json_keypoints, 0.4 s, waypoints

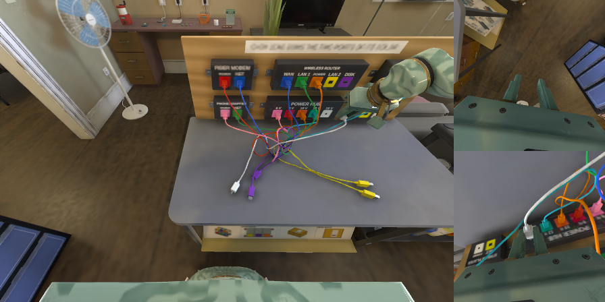R 584 -400 137, 48 0 -88, 11 99 6, 16. L 268 451 233, 20 7 -98, -35 94 0, 34. Base. Head 0 51. Camera 154 0 477, 63 0 -78, 0 -100 0
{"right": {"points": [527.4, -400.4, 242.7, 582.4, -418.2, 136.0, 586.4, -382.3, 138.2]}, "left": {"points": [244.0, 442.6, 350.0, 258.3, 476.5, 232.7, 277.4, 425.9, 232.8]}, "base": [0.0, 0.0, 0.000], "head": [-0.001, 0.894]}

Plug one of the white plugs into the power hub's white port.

{"right": {"points": [553.9, -408.5, 187.0, 614.5, -419.2, 83.5, 614.9, -399.2, 83.5]}, "left": {"points": [244.3, 443.2, 350.0, 258.5, 476.7, 232.5, 277.6, 426.1, 232.8]}, "base": [-0.1, -0.1, 0.000], "head": [0.015, 0.890]}
